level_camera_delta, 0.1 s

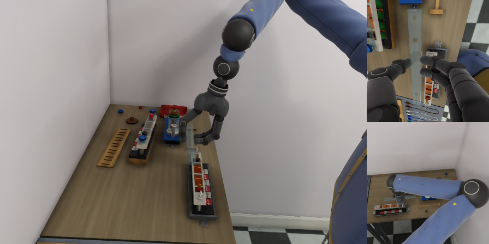R 89 492 857, -21 98 0, 98 21 1, 19, tips 0 -49 177, 15 -8 164, -15 -7 163. Base. Camera 611, 3 45 89, 100 -8 0

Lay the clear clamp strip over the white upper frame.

R494501443499500500485t500511498i500495497m500497498 B500500500
